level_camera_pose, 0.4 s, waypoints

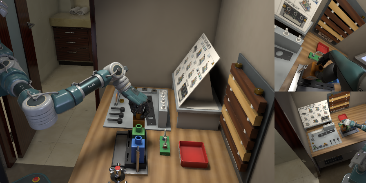R 21 600 912, 2 100 1, 96 -2 -26, 17, tips 15 31 124, 23 63 125, 6 63 125, -10 43 56, -22 42 51. Base. Camera 750, 1 47 88, 100 -2 0
R505650478502600501596498474017t500500500i500500500m500500500r500500500l500500500 B500500500

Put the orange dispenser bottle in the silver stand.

R505652478502600501596498474002t502523492i498488496m500490496
